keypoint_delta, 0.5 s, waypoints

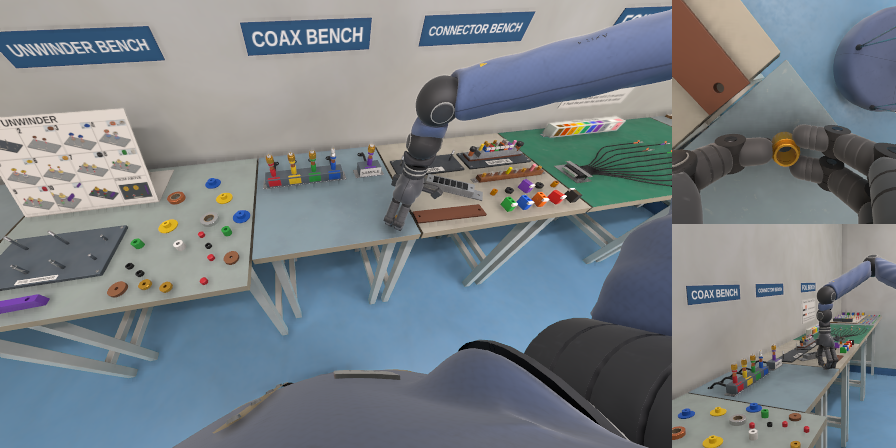R 198 544 473, -3 100 -5, -54 -5 -84, 14, tips 0 -20 158, 15 17 160, -15 16 159. Base. Camera 562, 0 77 64, 100 0 0

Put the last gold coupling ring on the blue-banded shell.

R458460552489499487519501505t500506497i500494498m500496498 B499500500
